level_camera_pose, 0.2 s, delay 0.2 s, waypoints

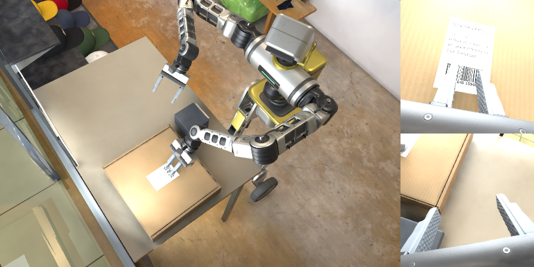R -88 1186 817, -48 71 -52, -87 -30 39, 78. L -55 1314 541, -54 73 -42, -61 0 79, 27. Base. Camera 1403, 5 88 47, 100 -5 0
R478797454452571448413470539078 L486829385446573458439500579027 B500500500

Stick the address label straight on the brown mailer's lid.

L486826385446574459440500580028
